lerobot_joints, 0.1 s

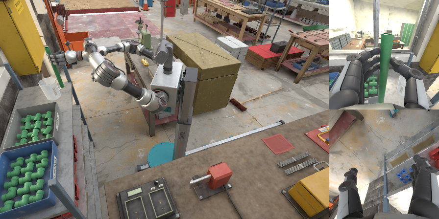R joints 104 20 -90 81 102 -97 -29, 661 -119 300, 0 0 -100, 0 100 0, 126, tips 0 -75 145, 23 74 147, 0 74 147, -23 74 147. L joints 142 26 -118 90 -135 74 0, 733 232 624, 93 36 0, 36 -93 0, 19, tips 0 21 144, 23 -16 146, 0 -16 146, -23 -16 146. Torso joints 703. Base. Camera -111 1121 1143, 11 -74 -67, -98 -18 4
{"right_j1.pos": 103.8, "right_j2.pos": 20.4, "right_j3.pos": -89.7, "right_j4.pos": 81.1, "right_j5.pos": 102.1, "right_j6.pos": -96.9, "right_j7.pos": -28.5, "right_grip.pos": 100, "right_thumb_x.pos": 0.0, "right_thumb_y.pos": -75.3, "right_thumb_z.pos": 145.1, "right_index_x.pos": 23.0, "right_index_y.pos": 73.6, "right_index_z.pos": 146.7, "right_middle_x.pos": 0.0, "right_middle_y.pos": 73.6, "right_middle_z.pos": 146.7, "right_ring_x.pos": -23.0, "right_ring_y.pos": 73.6, "right_ring_z.pos": 146.7, "left_j1.pos": 141.8, "left_j2.pos": 25.5, "left_j3.pos": -118.2, "left_j4.pos": 90.1, "left_j5.pos": -134.8, "left_j6.pos": 74.1, "left_j7.pos": -0.2, "left_grip.pos": 15, "left_thumb_x.pos": 0.0, "left_thumb_y.pos": 20.9, "left_thumb_z.pos": 143.7, "left_index_x.pos": 23.0, "left_index_y.pos": -15.6, "left_index_z.pos": 146.3, "left_middle_x.pos": 0.0, "left_middle_y.pos": -15.6, "left_middle_z.pos": 146.3, "left_ring_x.pos": -23.0, "left_ring_y.pos": -15.6, "left_ring_z.pos": 146.2, "t1.pos": 703.4, "forward.pos": 0.0, "left.pos": 0.0, "turn_left.pos": 0.0}

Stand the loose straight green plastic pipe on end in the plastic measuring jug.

{"right_j1.pos": 103.9, "right_j2.pos": 20.3, "right_j3.pos": -89.7, "right_j4.pos": 81.1, "right_j5.pos": 102.1, "right_j6.pos": -97.0, "right_j7.pos": -28.4, "right_grip.pos": 100, "right_thumb_x.pos": 0.0, "right_thumb_y.pos": -75.3, "right_thumb_z.pos": 145.1, "right_index_x.pos": 23.0, "right_index_y.pos": 73.6, "right_index_z.pos": 146.8, "right_middle_x.pos": 0.0, "right_middle_y.pos": 73.6, "right_middle_z.pos": 146.8, "right_ring_x.pos": -23.0, "right_ring_y.pos": 73.6, "right_ring_z.pos": 146.8, "left_j1.pos": 141.9, "left_j2.pos": 25.8, "left_j3.pos": -118.2, "left_j4.pos": 90.3, "left_j5.pos": -134.9, "left_j6.pos": 74.0, "left_j7.pos": -0.1, "left_grip.pos": 3, "left_thumb_x.pos": 0.0, "left_thumb_y.pos": -4.1, "left_thumb_z.pos": 132.7, "left_index_x.pos": 23.0, "left_index_y.pos": -1.5, "left_index_z.pos": 141.1, "left_middle_x.pos": 0.0, "left_middle_y.pos": -1.5, "left_middle_z.pos": 141.1, "left_ring_x.pos": -23.0, "left_ring_y.pos": -1.1, "left_ring_z.pos": 140.6, "t1.pos": 703.4, "forward.pos": 15.2, "left.pos": 10.0, "turn_left.pos": -3.8}
